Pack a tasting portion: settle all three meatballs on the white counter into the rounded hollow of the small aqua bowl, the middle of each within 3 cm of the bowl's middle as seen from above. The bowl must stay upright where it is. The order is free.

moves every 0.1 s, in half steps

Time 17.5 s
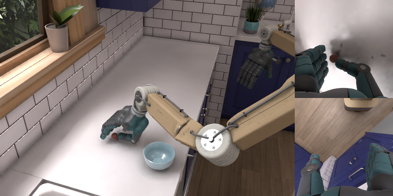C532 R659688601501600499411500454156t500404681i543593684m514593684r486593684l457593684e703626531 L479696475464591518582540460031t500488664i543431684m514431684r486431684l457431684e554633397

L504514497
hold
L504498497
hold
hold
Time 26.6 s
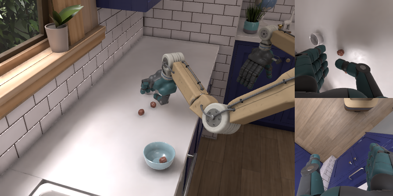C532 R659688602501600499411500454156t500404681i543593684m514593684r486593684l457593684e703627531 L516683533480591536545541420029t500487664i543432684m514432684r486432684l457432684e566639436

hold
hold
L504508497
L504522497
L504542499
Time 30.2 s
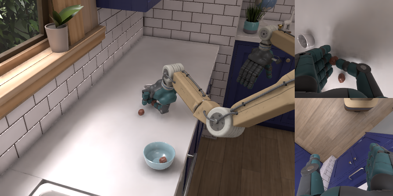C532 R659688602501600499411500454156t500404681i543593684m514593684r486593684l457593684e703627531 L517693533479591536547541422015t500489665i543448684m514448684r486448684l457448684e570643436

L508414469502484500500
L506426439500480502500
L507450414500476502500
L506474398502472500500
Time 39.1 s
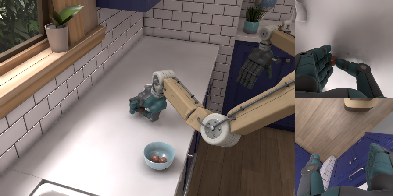C532 R659688602501600499411500454156t500404681i543593684m514593684r486593684l457593684e703627531 L503693516474591533557542429014t500489665i543449685m514449685r486449685l457449685e563641422

L527436428500478502500
L534456407500472500500t500496498
L536476396502468500500
L536482394502466502500
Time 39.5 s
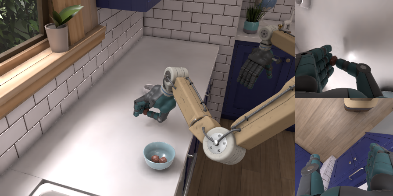C532 R659688601501600499411500454156t500404681i543593684m514593684r486593684l457593684e703627531 L509684497467590528569544442012t500489665i543451685m514451685r486451685l457451685e562642403

L534484396500464502500
L536484396500464502500
L536484394500464502500
L534484392500464502500
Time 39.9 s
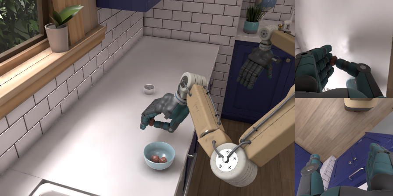C532 R659688601501600499411500454156t500404681i543593684m514593684r486593684l457593684e703626531 L516681478459589521579546460011t500488665i543451685m514451685r486451685l457451685e563640383

L532486395500468500500
L531488399500472500500
L526494412498478500500
L522502426498484500500
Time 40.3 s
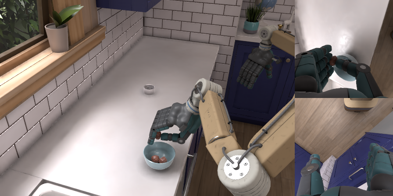C532 R659688601501600499411500454156t500404681i543593684m514593684r486593684l457593684e703626531 L523679454454588511586547481011t500488665i543451685m514451685r486451685l457451685e562628365

L515510447498488500500
L508518471500492500500
L505516489500496500500
hold
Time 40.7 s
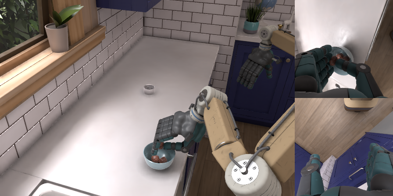C532 R659688601501600499411500454156t500404681i543593684m514593684r486593684l457593684e703626532 L524682447453588508587547486011t500488665i543451685m514451685r486451685l457451685e565627359

L502496498498500500500
hold
L504496497
Lt500499499i500495500m500495500r500495500l500495500
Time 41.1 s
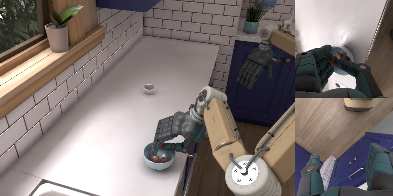C532 R659688601501600499411500454156t500404681i543593684m514593684r486593684l457593684e703626531 L524683447453588508587547486011t500488665i543451685m514451685r486451685l457451685e565628359

Lt500499498
Lt500498498i500495500m500495500r500495500l500495500
Lt500498498i500495500m500495500r500495500l500495500
Li500495500m500495500r500495500l500495500
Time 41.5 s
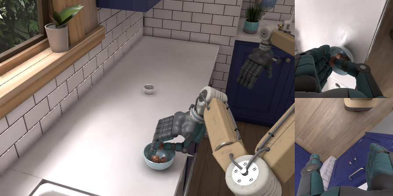C532 R659688601501600499411500454156t500404681i543593684m514593684r486593684l457593684e703626531 L524683447453588508587547486016t500487663i543445685m514445685r486445685l457445685e565628359

Lt500499499i500495500m500495500r500495500l500495500
Lt500500501i500495500m500495500r500495500l500495500
Lt500501501i500495500m500495500r500495500l500495500
Li500495500m500495500r500495500l500495500
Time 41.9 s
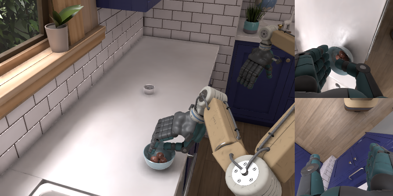C532 R659688601501600499411500454156t500404681i543593684m514593684r486593684l457593684e703626531 L524683447453588508587547486022t500487664i543439685m514439685r486439685l457439685e565628359

Li500495499m500495499r500495499l500495499
hold
Li500497499m500497499r500497499l500497499
Li500496499m500496499r500496499l500496499
L502488498
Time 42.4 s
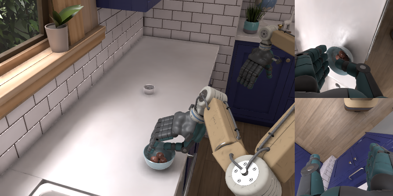C532 R659688601501600499411500454156t500404681i543593684m514593684r486593684l457593684e703626531 L524683447453588508587547486027t500487664i543434684m514434684r486434684l457434684e565628359

L502476498
L506456499
L514434498i500499500m500499500r500499500l500499500
L520424495
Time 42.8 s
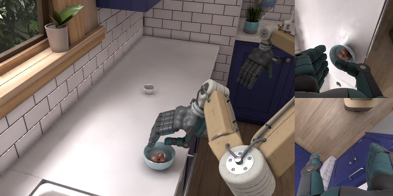C532 R659688601501600499411500454156t500404681i543593684m514593684r486593684l457593684e703626531 L525674447453588508587548486029t500487664i543432684m514432684r486432684l457432684e558617359

L523426493
L525434493
L524444495
L520458495
